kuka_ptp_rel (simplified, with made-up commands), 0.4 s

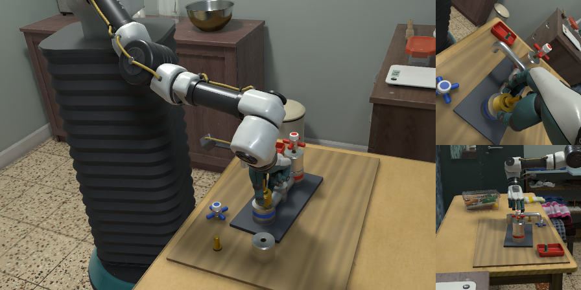R joints 39 35 42 63 -95 -103, 456 -456 91, 0 0 -100, 22 98 0, 30, tips 15 24 124, 24 71 126, 6 69 125, -10 40 64, -21 39 57. Torso joints 410. Base. Camera 512 -1253 682, -16 85 -50, 99 15 -7

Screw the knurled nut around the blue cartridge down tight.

PTP_REL {A1 -18.24, A2 5.50, A3 24.36, A4 9.04, A5 16.31, A6 30.97}
GRIP(15.7)
SET_thumb({thumb_x 0.4, thumb_y 1.3, thumb_z -0.8})
SET_index({index_x -0.3, index_y -1.0, index_z -0.5})
SET_middle({middle_x 0.1, middle_y -0.9, middle_z -0.4})
SET_ring({ring_x 0.2, ring_y 0.1, ring_z -4.0})
SET_little({little_x 0.2, little_y 0.7, little_z -2.5})
